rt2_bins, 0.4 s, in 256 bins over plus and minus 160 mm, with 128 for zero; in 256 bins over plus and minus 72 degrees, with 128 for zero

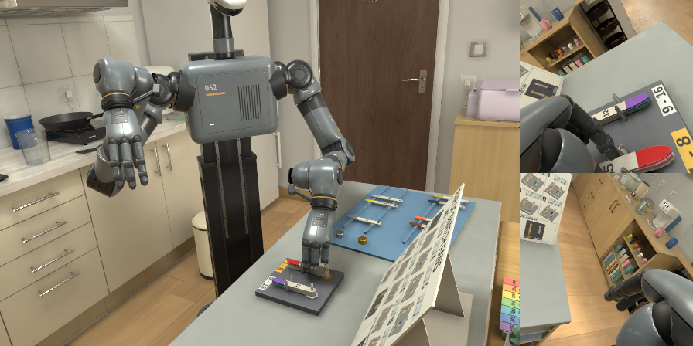R 480 -301 324, 0 1 -100, 100 0 0, 96, tips 17 -13 122, 29 106 123, 6 107 125, -18 107 121. L 553 61 43, -3 -6 -100, -86 52 -1, 4, tips 17 -31 124, 24 -58 125, 6 -44 69, -13 -41 61. Base. Camera 1334 -259 596, -91 24 -34, 28 96 -7

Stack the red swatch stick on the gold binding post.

0 128 128 128 128 128 128 0 128 128 128 128 128 128 128 128 128 128 128 128 128 128 128 128 128 128 244 127 133 129 129 125 129 128 128 128 128 128 128 128 128 128
